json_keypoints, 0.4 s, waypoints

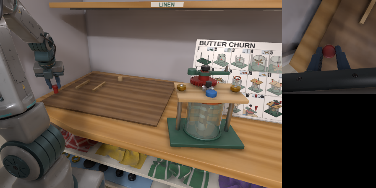R 462 210 61, 31 14 -94, 41 -91 0, 26. Base. Camera -259 -333 390, 89 17 -42, 19 -98 0
{"arm": {"points": [424.7, 193.8, 173.8, 452.9, 231.1, 60.9, 471.7, 188.9, 61.1]}, "base": [0.0, 0.0, 0.000]}

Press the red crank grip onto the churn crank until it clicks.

{"arm": {"points": [425.2, 193.0, 184.7, 458.5, 218.9, 71.8, 467.1, 199.7, 71.9]}, "base": [0.0, 0.1, 0.000]}
